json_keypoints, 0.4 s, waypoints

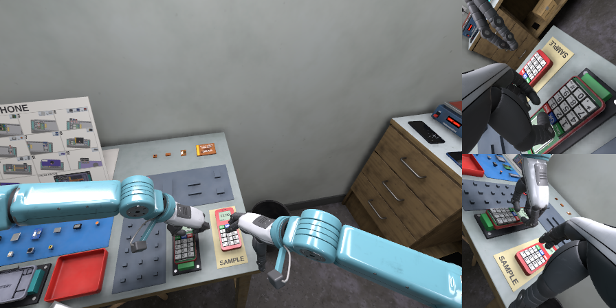R 348 51 908, -11 14 -98, 57 82 6, 96, tips 15 -12 123, 21 106 124, 4 106 125. L 364 212 860, 4 17 -99, -46 88 13, 7, tips 18 -31 107, 18 -63 108, 6 -43 73. Base. Camera 119 22 1455, 68 19 -71, 27 -96 0
{"right": {"points": [361.5, 33.6, 1026.0, 315.0, 3.5, 904.7, 381.6, 98.2, 911.2], "thumb": [15.0, -12.0, 123.1], "index": [21.2, 105.6, 124.2], "middle": [4.0, 106.3, 125.3]}, "left": {"points": [358.6, 191.6, 977.8, 357.6, 223.5, 861.4, 370.0, 199.8, 857.9], "thumb": [17.7, -31.1, 106.9], "index": [17.6, -63.1, 108.3], "middle": [6.1, -43.1, 72.8]}, "base": [0.0, 0.0, 0.000]}

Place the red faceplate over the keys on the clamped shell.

{"right": {"points": [361.4, 33.5, 1025.9, 314.9, 3.4, 904.7, 381.5, 98.1, 911.1]}, "left": {"points": [420.4, 337.7, 1003.8, 417.2, 357.3, 884.7, 429.3, 333.4, 883.4], "thumb": [17.7, -31.2, 106.8], "index": [17.3, -62.0, 108.2], "middle": [6.1, -43.1, 74.3]}, "base": [0.1, 0.0, 0.000]}
